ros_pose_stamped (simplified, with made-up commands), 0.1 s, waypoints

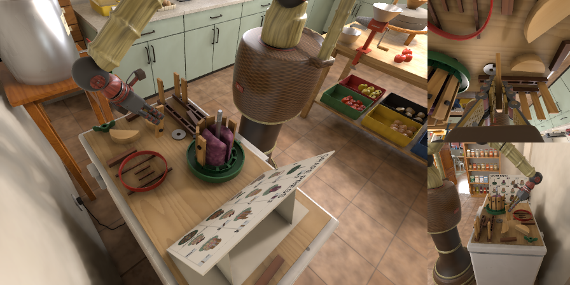R 622 89 143, -53 -19 -82, 34 -94 0, 11. Base. Camera 746 709 674, -35 -58 -73, -88 46 6
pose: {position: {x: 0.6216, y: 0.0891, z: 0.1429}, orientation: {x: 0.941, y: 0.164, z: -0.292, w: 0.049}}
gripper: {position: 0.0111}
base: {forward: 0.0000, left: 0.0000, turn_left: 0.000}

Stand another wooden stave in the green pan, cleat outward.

pose: {position: {x: 0.6190, y: 0.0918, z: 0.1513}, orientation: {x: 0.929, y: 0.287, z: -0.223, w: 0.068}}
gripper: {position: 0.0001}
base: {forward: 0.0006, left: 0.0003, turn_left: 0.000}
